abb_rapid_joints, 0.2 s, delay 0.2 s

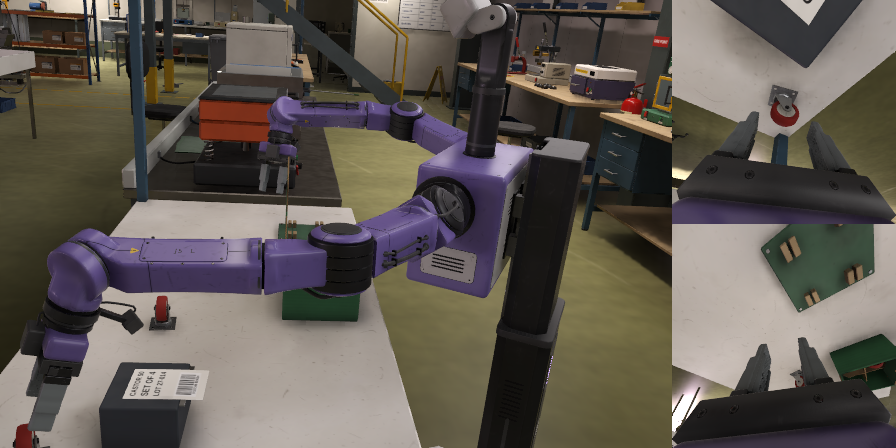R joints 106 25 72 58 -24 -97 -41, 629 -127 146, -5 34 -94, -99 -15 0, 40. L joints 140 86 37 55 -69 -84 46, 422 795 95, 21 27 -94, -80 60 0, 68. Torso joints 664. Base. Camera -210 1257 626, 39 -86 -33, -90 -44 7
T_ROB_R: MoveAbsJ [105.6,25.0,71.8,58.0,-23.7,-96.8,-40.9], vmax, fine, tool0;
T_ROB_R: g_MoveTo 40.0;
T_ROB_L: MoveAbsJ [139.8,86.1,37.4,55.1,-69.0,-83.6,45.7], vmax, fine, tool0;
T_ROB_L: g_MoveTo 68.3;
Set_torso [663.6];
Set_base [0.0,0.0,0.0];

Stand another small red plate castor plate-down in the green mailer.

T_ROB_L: MoveAbsJ [119.4,76.3,34.5,40.7,-48.2,-68.6,25.2], vmax, fine, tool0;
T_ROB_L: g_MoveTo 68.9;
